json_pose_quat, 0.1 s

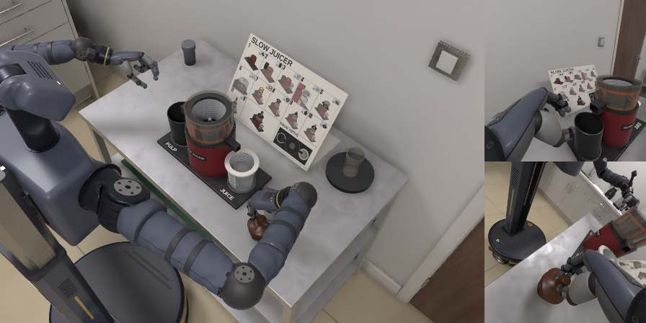R 362 -416 90, 0 0 -100, -12 99 0, 13, tips 16 32 124, 25 59 125, 6 61 125, -9 41 58, -21 40 52. L 483 134 231, 3 -69 -72, -88 32 -35, 28, tips 15 -25 124, 24 -68 126, 6 -68 125, -10 -40 66, -22 -39 60. Base. Camera -186 -764 1245, 47 36 -80, 62 -79 1
{"right": {"position": [0.362, -0.416, 0.090], "rotation": [0.000, -0.061, 0.998, 0.000], "gripper": 0.013, "thumb": [0.016, 0.032, 0.124], "index": [0.025, 0.059, 0.125], "middle": [0.006, 0.061, 0.125], "ring": [-0.009, 0.041, 0.058], "little": [-0.021, 0.040, 0.052]}, "left": {"position": [0.483, 0.134, 0.231], "rotation": [0.180, 0.483, -0.792, 0.328], "gripper": 0.028, "thumb": [0.015, -0.025, 0.124], "index": [0.024, -0.068, 0.126], "middle": [0.006, -0.068, 0.125], "ring": [-0.010, -0.040, 0.066], "little": [-0.022, -0.039, 0.060]}, "base": [0.000, 0.000, 0.000]}

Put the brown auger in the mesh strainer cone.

{"right": {"position": [0.361, -0.415, 0.102], "gripper": 0.000, "thumb": [0.017, 0.053, 0.117], "index": [0.022, 0.049, 0.122], "middle": [0.006, 0.051, 0.120], "ring": [-0.010, 0.042, 0.057], "little": [-0.021, 0.041, 0.051]}, "left": {"position": [0.482, 0.134, 0.231], "little": [-0.021, -0.039, 0.059]}}
